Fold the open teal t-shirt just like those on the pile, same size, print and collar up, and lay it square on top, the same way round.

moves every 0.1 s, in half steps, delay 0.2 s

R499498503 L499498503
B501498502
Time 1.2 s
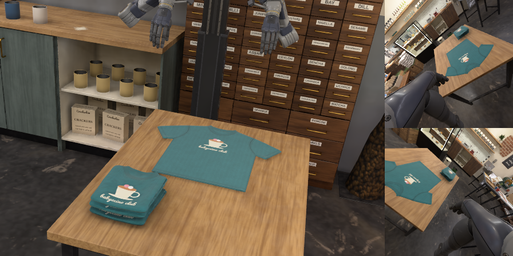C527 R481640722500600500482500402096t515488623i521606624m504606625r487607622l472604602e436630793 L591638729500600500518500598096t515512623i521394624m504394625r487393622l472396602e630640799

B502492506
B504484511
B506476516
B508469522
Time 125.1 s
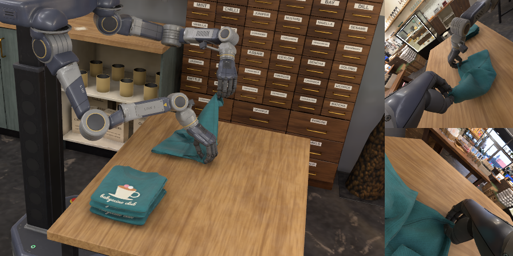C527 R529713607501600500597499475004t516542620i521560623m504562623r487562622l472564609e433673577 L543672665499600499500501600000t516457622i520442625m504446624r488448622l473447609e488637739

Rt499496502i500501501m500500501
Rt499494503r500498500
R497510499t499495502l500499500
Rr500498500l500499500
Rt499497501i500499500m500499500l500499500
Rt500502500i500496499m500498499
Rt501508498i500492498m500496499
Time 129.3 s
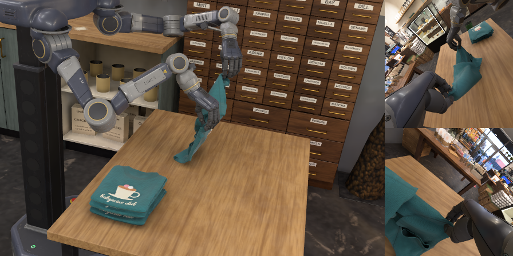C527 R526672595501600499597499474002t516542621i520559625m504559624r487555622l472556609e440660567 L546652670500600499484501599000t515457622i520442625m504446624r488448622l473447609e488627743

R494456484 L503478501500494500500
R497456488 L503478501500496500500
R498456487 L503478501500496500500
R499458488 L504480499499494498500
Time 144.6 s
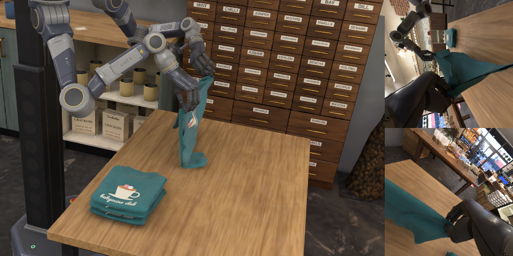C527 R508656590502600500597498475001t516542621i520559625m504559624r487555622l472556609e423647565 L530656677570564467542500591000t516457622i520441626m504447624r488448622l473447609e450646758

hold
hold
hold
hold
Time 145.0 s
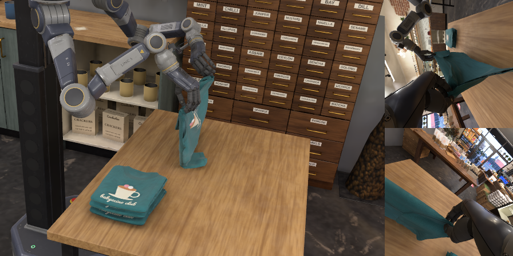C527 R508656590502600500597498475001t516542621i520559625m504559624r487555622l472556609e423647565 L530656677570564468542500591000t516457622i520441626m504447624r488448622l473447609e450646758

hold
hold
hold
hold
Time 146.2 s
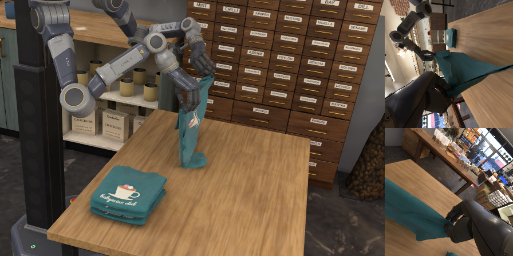C527 R508656590502600500597498475001t516542621i520559625m504559624r487555622l472556609e423647565 L530656677570564468542500591000t516457622i520441626m504447624r488448622l473447609e450646758

hold
L497500502498502494500
R494500499 L495502503495502489500
R494498499 L494500502492504484500
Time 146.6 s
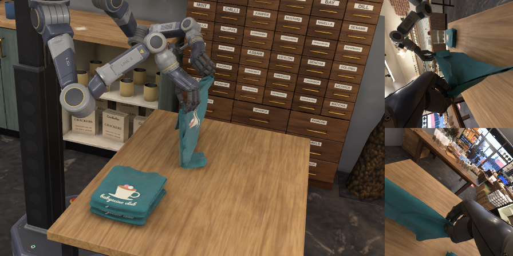C527 R508656590502600500597498475001t516542621i520559625m504559624r487555622l472556609e423647565 L530656677570564468542500591000t516457622i520441626m504447624r488448622l473447609e450646758

L493500500488506479500
R496498501 L494502502488506474500
R496498501 L495502503488506474500
R494498499 L493502504485506474500
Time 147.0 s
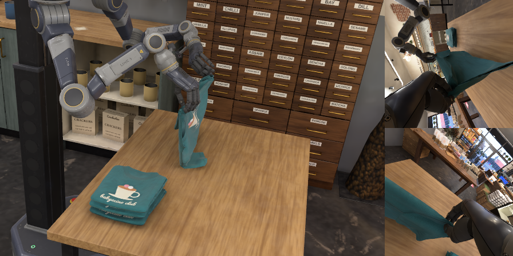C527 R508656590502600500597498475001t516542621i520559625m504559624r487555622l472556609e423648565 L530656677576553462545500589000t516457622i520441626m504447624r488448622l473447609e443652755

R494496499 L492502503484506472500
R494498502 L494502502486506471500
R496498501 L497502502485506474500e475520469
R496498501 L497502502486506476500
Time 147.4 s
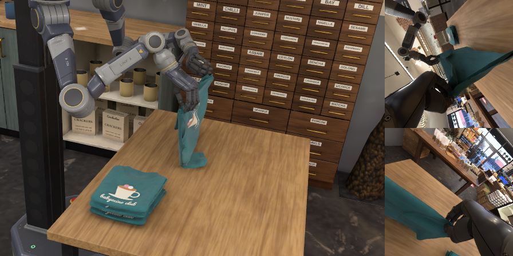C527 R507656590502600500597498475001t516542621i520559625m504559624r487555622l472556609e423648565 L529656677583531453549501587000t516457622i520441626m504447624r488448622l473447609e433660747

L497502502488506479500
R496498501 L497502502489504483500i500514495
L496500501491502487500
Lt501484493
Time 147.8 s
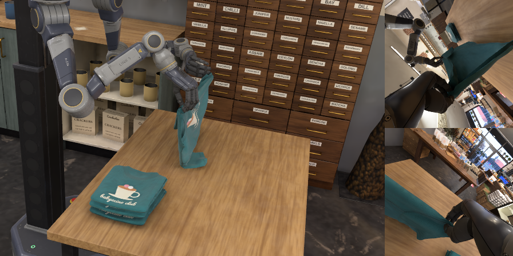C527 R506655590502600500597498474001t516542621i520559625m504559624r487555622l472556609e423648565 L529656677584510447553500585000t516457622i520441626m504447624r488448622l473447609e428664740

L498500501
R498498501
Lm500502499
hold
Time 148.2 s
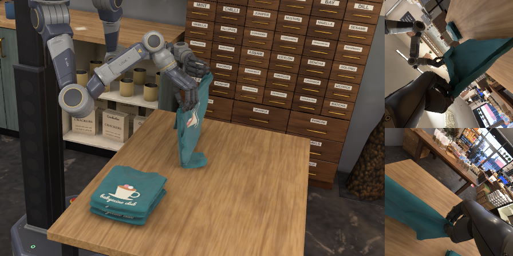C527 R506655590502600500597498474001t516542621i520559625m504559624r487555622l472556609e423648565 L529656677584503446554500584000t517456622i522441626m504447623r488448622l473447609e427665738

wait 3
R497494499 L498498501500506500500
R500490500 L500500500503510501500
R503488501 L503500501504514502500
R503486501 L504500502502516503500
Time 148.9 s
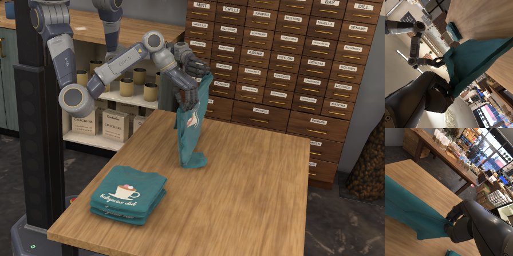C527 R506655590502600500597498474001t516542621i520559625m504559624r487555622l472556609e423648565 L529656677583504445555500583000t517456622i522441626m504447623r488448622l473447609e428665739

R502482499 L506498501504518502500
R502482499 L504498499505522504500e551468533
R503480498 L504498499505522504500
R503480498 L506500501505522504500
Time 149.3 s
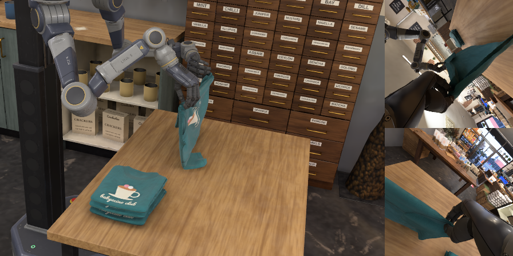C527 R507652590502600500597498475001t516542621i520559625m504559624r487555622l472556609e425646564 L530656677576507435565499576000t517456622i522441626m504447623r488448622l473447609e436661745

R502480499e513482491 L506500501505522504500
R502482499 L506498501505520504500
R503482498 L504498499505518504500e546480493
R502484499 L503500498505518504500e541488482
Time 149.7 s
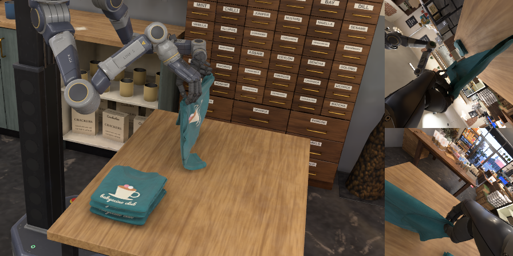C527 R508648590502600500597498475001t516542621i520559625m504559624r487555622l472556609e428643563 L531657677563512423577499563000t517456622i522441626m504447623r488448622l473447609e447654750

R502486499 L502500499504514502500
R500490500 L502498499503510501500e526494485
L500498500501506502500
R497498499
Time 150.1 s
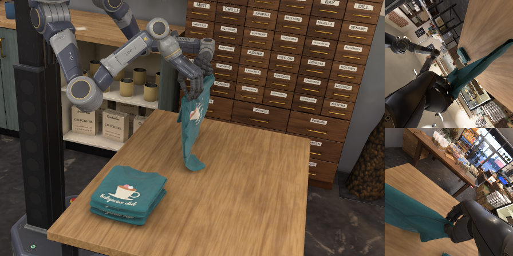C527 R510645589502600500597498474001t516542621i520559625m504559624r487555622l472556609e430640562 L532657676552516416585500553000t517456622i522441626m504447623r488448622l473447609e455650748

hold
hold
hold
hold
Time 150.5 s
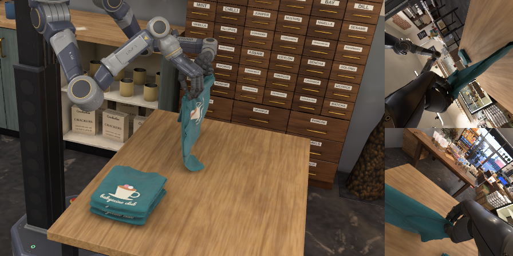C527 R510644590502600500597498475001t516542621i520559625m504559624r487555622l472556609e430640562 L532657676549517415587500550000t517456622i522441626m504447623r488448622l473447609e457650747

hold
R497498499
hold
hold
hold
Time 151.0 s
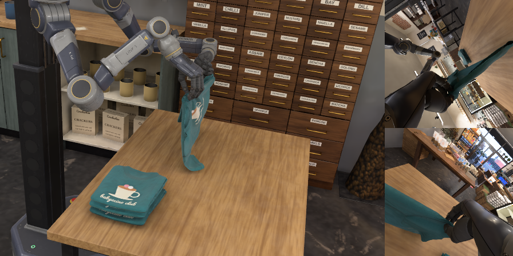C527 R510644590502600500597498475001t516542621i520559625m504559624r487555622l472556609e430640562 L532657676550517415586500550000t517456622i522441626m504447623r488448622l473447609e457650747

R497494499 L499494498
R500490500 L500490500503500501500
R503484501 L502484499504500502500
R503476501 L503478498504498502500
R504468499 L508472497507498503500
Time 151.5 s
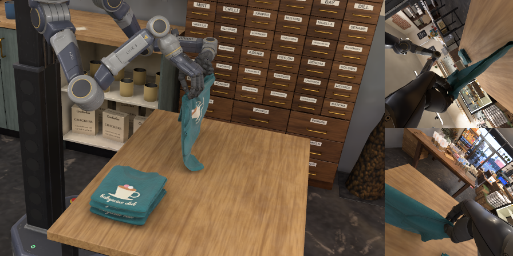C527 R510643590502600500597498475001t516542621i520559625m504559624r487555622l472556609e431639562 L532656676549518415586500550000t517456622i522441626m504447623r488448622l473447609e457650747

R509464499 L512470497508498504500
R514464496 L516468494508496504500
R518464495 L519470492509496506500
R521468496 L522478490509498506500
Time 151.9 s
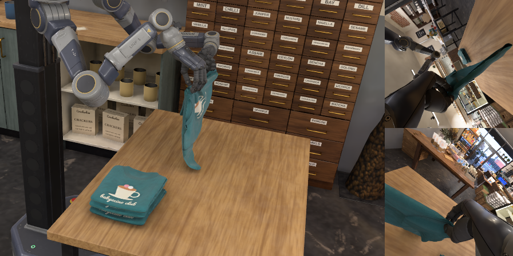C527 R512637590502600500597498475001t516542621i520559625m504559624r487555622l472556609e435635562 L535651676550523416586500551000t517456622i522441626m504447623r488448622l473447609e460647748

R524474493 L526484492511496505500
R529478493 L529486490511496505500
R532478491 L532488491509496506500
R534482489 L534492489509496506500e538462492
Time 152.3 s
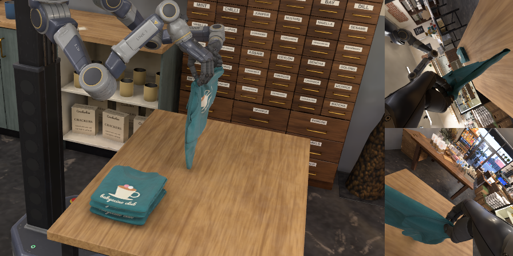C527 R517630588502600500597498474001t516542621i520559625m504559624r487555622l472556609e440629562 L540646674551532420584500554000t517456622i522441626m504447623r488448622l473447609e467641748

R537486490 L534492489511496505500e539460491
R537488490 L531492489511496505500
R532492491 L529494490508498504500
R528494491e511480502 L526496492507498503500
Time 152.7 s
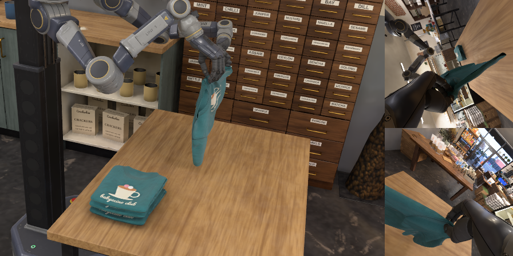C527 R526626586501600500597498475001t516542621i520559625m504559624r487555622l472556609e445623563 L549645672551540424583500556000t517456622i522441626m504447623r488448622l473447609e475634747

R522496493 L519496492507498503500
R513496494 L511496495504498502500
R508498497 L506498498
R503498498
